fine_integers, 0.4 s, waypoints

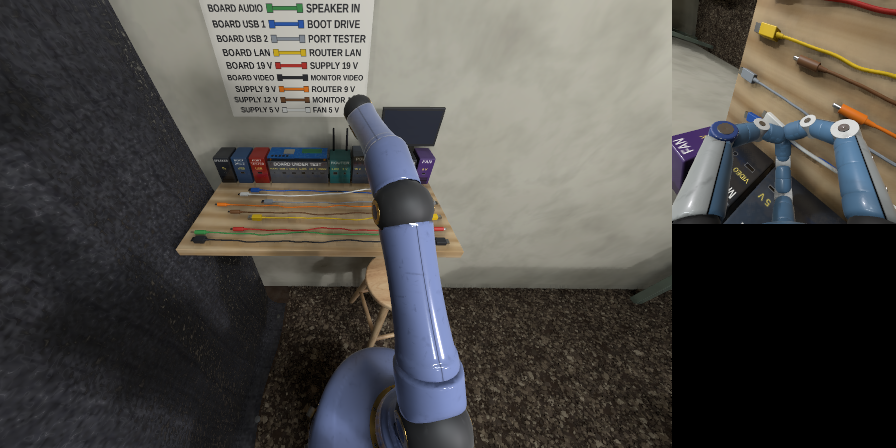R 598 -37 42, -9 -52 -85, 12 84 -53, 1, tips 0 -6 130, 9 3 132, -9 4 133. Base. Head 0 44. Camera 22 151 440, 72 0 -69, 0 -100 0
59779,-3692,4179,-2214,-29675,8457,115,0,-627,13005,888,298,13159,-921,409,13253,0,0,0,-10,7665

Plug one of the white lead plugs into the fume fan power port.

59337,-18733,8031,1061,-30358,7534,0,0,-128,12705,-162,-103,12409,179,-91,12403,4,6,2,-13,7667
